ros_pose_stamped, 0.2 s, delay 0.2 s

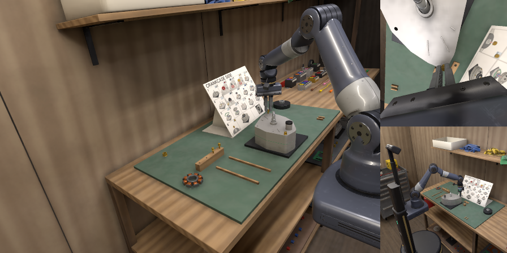R 520 -286 133, 1 0 -100, 78 62 0, 9. Base. Camera -8 766 581, 66 -64 -40, -73 -67 -13
pose: {position: {x: 0.5196, y: -0.2858, z: 0.1331}, orientation: {x: 0.436, y: 0.900, z: 0.000, w: 0.004}}
gripper: {position: 0.0087}
base: {forward: 0.0000, left: 0.0000, turn_left: 0.000}

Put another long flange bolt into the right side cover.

pose: {position: {x: 0.5193, y: -0.2862, z: 0.1268}, orientation: {x: 0.436, y: 0.900, z: 0.000, w: 0.004}}
gripper: {position: 0.0000}
